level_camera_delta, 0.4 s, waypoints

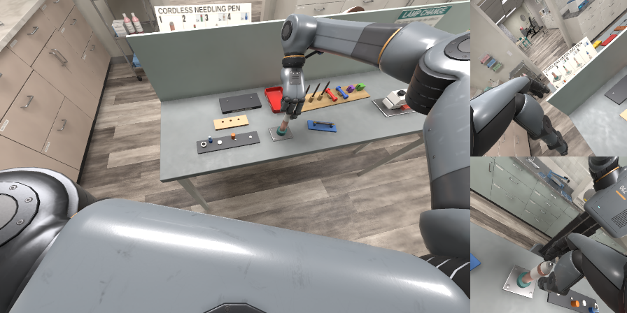R 191 412 406, 0 100 1, 2 1 -100, 21, tips 16 20 124, 26 71 125, 6 44 70, -13 41 63. L -278 100 441, 0 100 0, 9 0 -100, 96, tips 17 13 122, 29 -106 123, 6 -107 125, -18 -107 121. Base. Head 10 62. Camera 551, 0 88 47, 100 0 0

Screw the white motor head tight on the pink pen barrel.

R502500498500401499499t500501500i500499500m500500504r500499504 L500499500500501500500 B500500500 E500499
